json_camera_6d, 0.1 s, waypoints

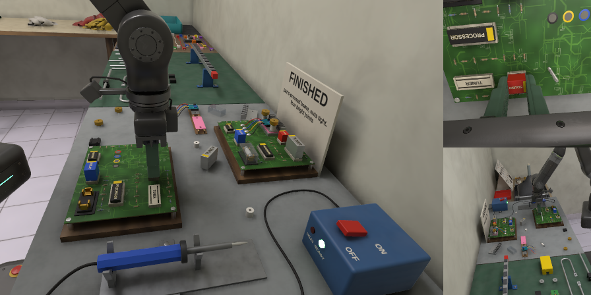R -127 35 526, -7 86 51, -23 -51 83, 21. Base. Camera 361, 7 -86 -51
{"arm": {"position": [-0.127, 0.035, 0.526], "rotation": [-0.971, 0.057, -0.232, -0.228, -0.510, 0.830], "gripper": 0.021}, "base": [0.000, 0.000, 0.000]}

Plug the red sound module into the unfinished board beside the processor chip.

{"arm": {"position": [-0.127, 0.034, 0.525], "rotation": [-0.973, 0.057, -0.224, -0.221, -0.511, 0.831], "gripper": 0.029}, "base": [0.000, 0.001, 0.001]}
